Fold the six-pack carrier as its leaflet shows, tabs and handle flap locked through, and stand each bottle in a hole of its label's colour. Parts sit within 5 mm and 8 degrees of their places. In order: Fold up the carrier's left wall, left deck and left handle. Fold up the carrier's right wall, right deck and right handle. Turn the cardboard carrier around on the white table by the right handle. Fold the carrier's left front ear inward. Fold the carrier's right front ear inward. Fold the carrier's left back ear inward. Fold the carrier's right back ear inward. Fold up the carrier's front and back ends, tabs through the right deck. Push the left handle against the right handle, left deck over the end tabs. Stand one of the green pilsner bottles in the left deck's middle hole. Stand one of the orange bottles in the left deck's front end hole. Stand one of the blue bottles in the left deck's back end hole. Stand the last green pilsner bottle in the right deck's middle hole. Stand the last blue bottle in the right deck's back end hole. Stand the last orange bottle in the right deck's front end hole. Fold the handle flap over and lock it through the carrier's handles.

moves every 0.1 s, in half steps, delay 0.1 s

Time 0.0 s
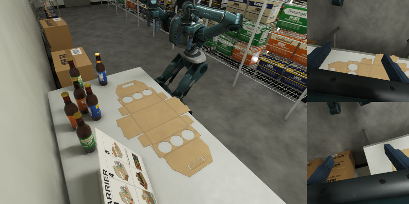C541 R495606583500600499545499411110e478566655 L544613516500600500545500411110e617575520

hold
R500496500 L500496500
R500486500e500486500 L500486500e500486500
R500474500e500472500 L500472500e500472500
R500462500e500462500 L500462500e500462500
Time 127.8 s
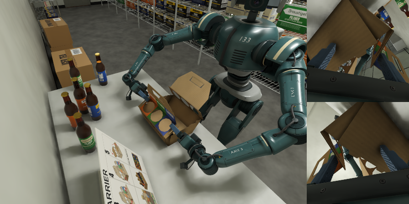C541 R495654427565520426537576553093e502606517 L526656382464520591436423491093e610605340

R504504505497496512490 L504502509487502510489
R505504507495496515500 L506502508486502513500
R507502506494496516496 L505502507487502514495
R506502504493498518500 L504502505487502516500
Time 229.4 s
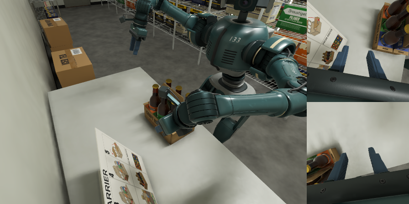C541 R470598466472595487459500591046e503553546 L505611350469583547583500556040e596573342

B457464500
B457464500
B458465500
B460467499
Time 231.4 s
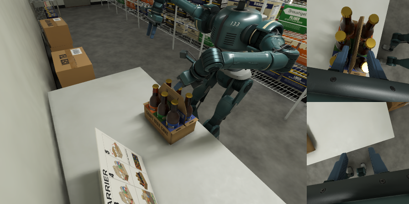C541 R490598520473595486458501591046e522553600 L525611404469583547583500556040e615573396

R526502450485490489500
R535504435481486486500e491498480
R545500422475484482500e492494477
R554496412470484480500e489502474
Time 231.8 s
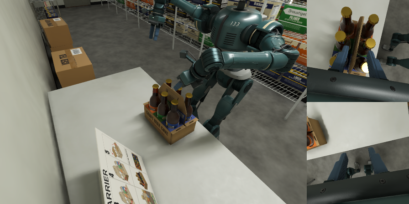C541 R496599509482595474452515586046e521553597 L525611404469583547583500556040e615573397

R563488404466484475500e485508469
R573480395462484473500e484506463
R580472388458484468500e483510460
R586460385454486463500e481516456
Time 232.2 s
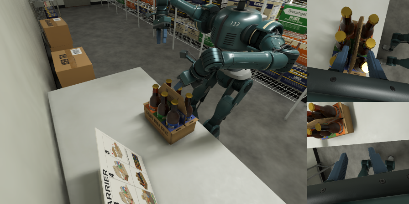C541 R510596488502587450447543573046e518554589 L525611404469583547583500556040e615573397

R587446387452490459500e483516455
R583434389451496456500e483522449
R578422391448500450500e483528449
R565414396449506446500e484532446
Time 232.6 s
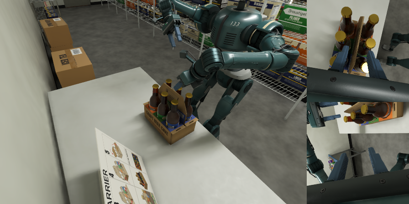C541 R528585463529560425461579547046e514557579 L525611404469583547583500556040e615573397

R548408403452514442500e487534443
R528410412456520438500e488540442
R505418420462524436500e491544439
R484432426469530433500
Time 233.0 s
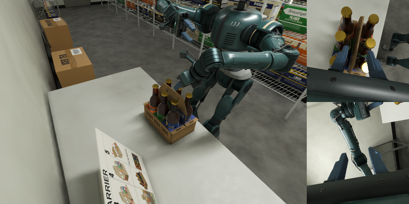C541 R539566441537514408503599516046e511564566 L525611404469583547583500556040e615573397

R465454432479536431500
R451478441487540429500e502552443
R445506447497542432500e505558441
R443538453508542436500e510556441
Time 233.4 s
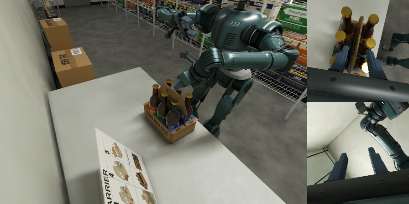C541 R533555426511484402553585492046e511574553 L525611404469583547583500556040e615573397

R448560459517542447500e513548444
R458574468526542463500e518536445
R469582474535540481500e520522446
R481578482542534495500e523514447
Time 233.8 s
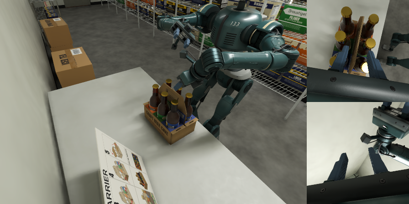C541 R522567417475498403577560479046e513584541 L525611404469583547583500556040e615573397

R492576491548528506500e524504449
R497570499551522513500e524494453
R505568507555518516500e526496454
R513560514555514516500e527492456
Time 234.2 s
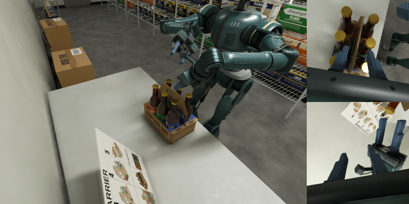C541 R519584415455529416571569485046e518585530 L525612404469583547583500556040e615573397

R518554521551508513500e525492461
R518548523550506511500e525496466
R519540524545502509500e522494469
R522534526543500508500e522496471
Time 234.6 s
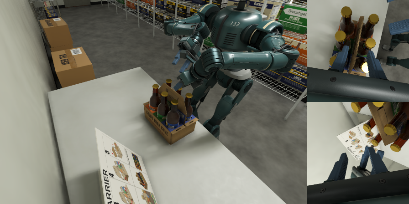C541 R522596419445554436563577510046e524584521 L525611404469583547583500556040e615573397

R521528524537500506500e521498474
R519522520530500505500e517496480
R514520518525498502500e512498486
R511512515520498502500e512498486
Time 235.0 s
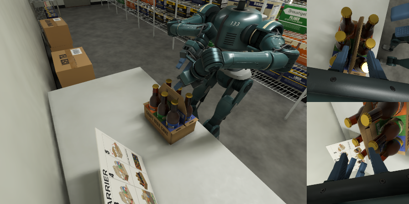C541 R527603424442567453560574532046e528583516 L525611404469583547583500556040e615573397

R508506509512500502500
R506504504504500500500
hold
hold
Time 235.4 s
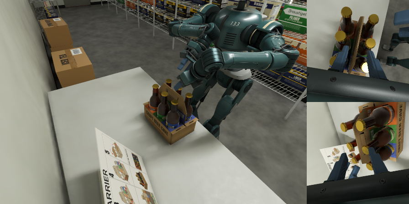C541 R529605426442571460559571540046e530583514 L525611404469583547583500556040e615573397

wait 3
R499500498
hold
hold
R488514492 L498532501500500500491
R479528485 L498560501498500501488
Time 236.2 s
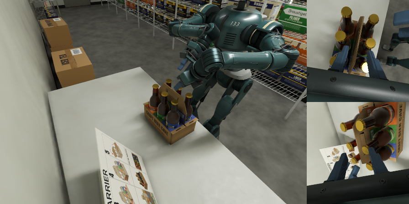C541 R529605426442571460558571540046e530583514 L525612404469583547583500556040e615573397

R473534483503500501500 L499560498
R476532484 L500540500500500500472
R477532486 L500520500
R477530486
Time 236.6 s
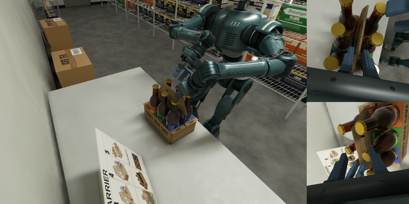C541 R523613422441571461558571541046e530586513 L525623404469583546583500556015e616578396

R485518491
L500500500
L497500497
L491500493
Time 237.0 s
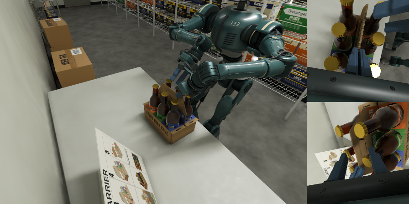C541 R521616421442571460558571540046e531588513 L525623404469583546583501555003e616578396

L491500495
L497500497500500500500
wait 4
L498500496
hold
